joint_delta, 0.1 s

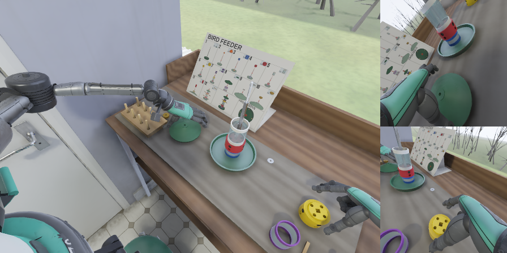R joints 60 54 -55 63 111 -68 -25, 559 -307 1025, -24 41 -88, 87 50 0, 95, tips 15 -9 124, 24 102 126, 6 101 125, -10 41 66, -21 40 59. L joints 72 57 -85 92 84 -42 -13, 543 204 973, 5 2 -100, -71 71 -2, 96, tips 15 36 106, 21 -129 107, 4 -131 108, -13 -130 104, -31 -125 83. Torso joints 366. Base. Camera 200 -159 1538, 48 47 -74, 69 -73 -1

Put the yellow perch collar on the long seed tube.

R502498500497499498499499t500500501i500500500m500500500r500500499l500500500 Lt501500501i500500500m500500500r500500500l500500500 B500500500
